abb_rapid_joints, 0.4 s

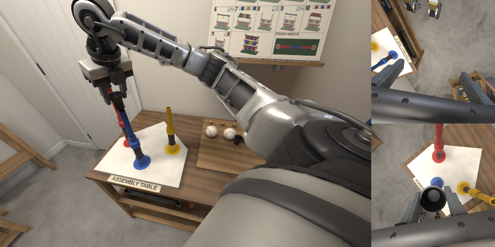R joints 92 33 -67 92 -101 102 46, 523 -140 391, 30 5 -95, 17 -99 0, 44. L joints 160 40 -112 100 -35 108 -122, 292 177 571, 0 0 -100, 0 100 0, 110. Torso joints 481. Base. Head -43 40. Camera 102 -58 584, 56 -52 -64, -68 -73 0
T_ROB_R: MoveAbsJ [92.0,32.7,-67.0,91.6,-101.5,101.9,45.7], vmax, fine, tool0;
T_ROB_R: g_MoveTo 44.3;
T_ROB_L: MoveAbsJ [159.8,40.2,-112.0,100.0,-35.1,107.5,-121.9], vmax, fine, tool0;
T_ROB_L: g_MoveTo 110.0;
Set_torso [481.2];
Set_base [0.0,0.0,0.0];
Set_head [-43.0,40.1];

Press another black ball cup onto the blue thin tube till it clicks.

T_ROB_R: MoveAbsJ [91.6,33.0,-67.1,92.4,-101.6,101.7,46.1], vmax, fine, tool0;
T_ROB_R: g_MoveTo 34.5;
Set_head [-42.9,40.0];
